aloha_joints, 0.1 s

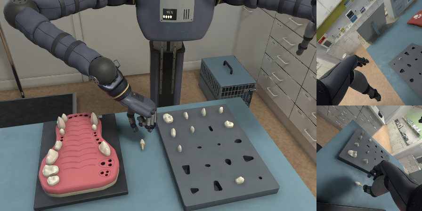R joints 91 53 -107 107 105 -40 -43, 490 -140 75, 13 -1 -99, 8 100 0, 14, tips 15 27 125, 15 68 125, 6 44 74, -10 40 66, -21 40 59. L joints 83 55 -50 108 68 -98 43, 546 274 324, 0 0 -100, -100 0 0, 96, tips 15 12 123, 21 -106 124, 4 -106 125, -13 -107 122, -28 -104 102. Torso joints 738. Base. Camera 1133 -159 682, -77 8 -63, 8 100 2
[1.450, 0.954, -0.881, 1.882, 1.182, -1.715, 0.751, 1.00, 0.015, 0.012, 0.123, 0.021, -0.106, 0.124, 0.004, -0.106, 0.125, -0.013, -0.107, 0.122, -0.028, -0.104, 0.102, 1.583, 0.921, -1.863, 1.876, 1.825, -0.703, -0.758, 0.15, 0.015, 0.027, 0.125, 0.015, 0.068, 0.125, 0.006, 0.044, 0.074, -0.010, 0.040, 0.066, -0.021, 0.040, 0.059, 0.738, 0.000, 0.000, 0.000]

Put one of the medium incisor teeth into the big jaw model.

[1.451, 0.954, -0.881, 1.883, 1.183, -1.716, 0.752, 1.00, 0.015, 0.012, 0.123, 0.021, -0.106, 0.124, 0.004, -0.106, 0.125, -0.013, -0.107, 0.122, -0.028, -0.104, 0.102, 1.608, 0.975, -1.914, 2.012, 1.518, -0.575, -0.599, 0.14, 0.015, 0.027, 0.125, 0.015, 0.068, 0.125, 0.006, 0.044, 0.074, -0.010, 0.040, 0.066, -0.021, 0.040, 0.059, 0.738, 0.000, 0.000, 0.000]
